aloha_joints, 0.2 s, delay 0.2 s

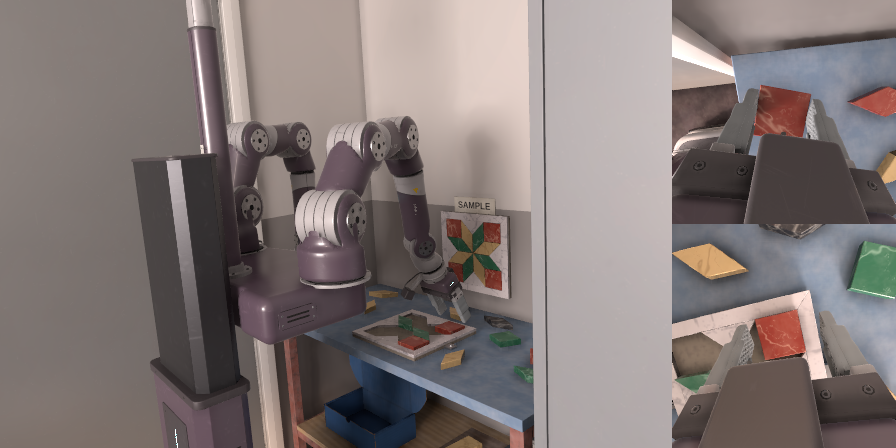R joints -19 40 33 92 43 -15 -22, 508 -73 62, 45 -3 -89, -6 -100 0, 72. L joints 15 19 60 101 58 -27 0, 332 355 59, 13 44 -89, 96 -28 0, 53. Torso joints 760. Base. Camera -479 -927 527, 59 79 -16, 79 -61 -8
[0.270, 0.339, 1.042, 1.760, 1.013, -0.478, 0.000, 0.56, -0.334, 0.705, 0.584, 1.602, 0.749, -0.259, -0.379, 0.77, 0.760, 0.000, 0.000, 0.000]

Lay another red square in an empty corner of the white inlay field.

[0.059, 0.206, 1.091, 1.860, 0.901, -0.489, 0.025, 0.46, -0.249, 0.716, 0.526, 1.666, 0.909, -0.312, -0.410, 0.77, 0.760, 0.000, 0.000, 0.000]
